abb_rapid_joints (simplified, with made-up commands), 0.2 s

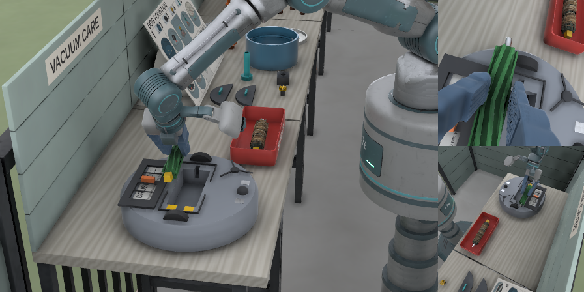R joints -16 59 65 -25 80 -44, 651 71 982, -23 -51 -83, -93 35 4, 26. Torso joints 263. Camera 790 1549 1815, -13 -86 -49, -99 16 -2
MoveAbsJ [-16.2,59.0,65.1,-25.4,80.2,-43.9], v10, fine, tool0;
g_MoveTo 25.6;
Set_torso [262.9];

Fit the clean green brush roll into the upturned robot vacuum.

MoveAbsJ [-19.7,59.9,64.0,-22.2,82.5,-42.5], v300, fine, tool0;
g_MoveTo 13.9;
